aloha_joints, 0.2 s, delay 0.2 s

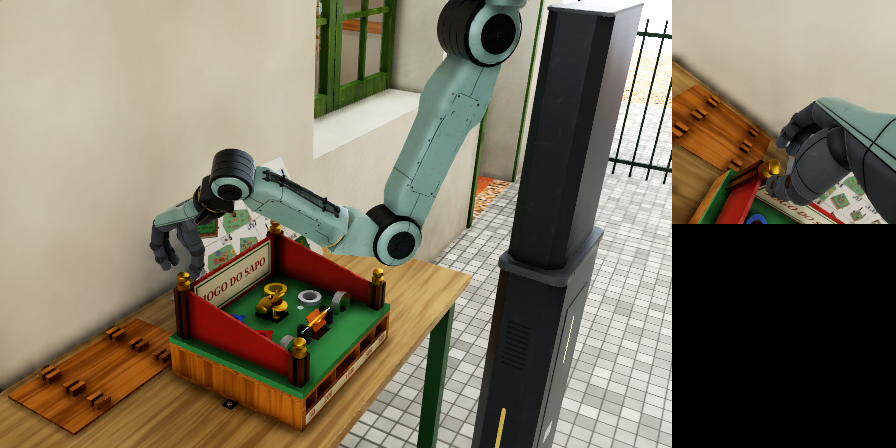R joints -57 15 108 -37 -99 39, 467 376 252, 8 -11 -99, 100 4 8, 43, tips 19 25 149, 31 87 150, 8 88 150, -13 48 79. Torso joints 779. Base. Camera -382 1115 857, 51 -75 -42, -82 -57 4
[-0.991, 0.266, 1.889, -0.640, -1.721, 0.676, 0.37, 0.019, 0.025, 0.149, 0.031, 0.087, 0.150, 0.008, 0.088, 0.150, -0.013, 0.048, 0.079, 0.779, 0.000, 0.000, 0.000]

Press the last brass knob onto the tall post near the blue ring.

[-0.963, 0.390, 2.004, -0.661, -1.900, 0.509, 0.60, 0.019, 0.012, 0.149, 0.031, 0.101, 0.150, 0.008, 0.101, 0.150, -0.013, 0.048, 0.079, 0.779, 0.000, 0.000, 0.000]
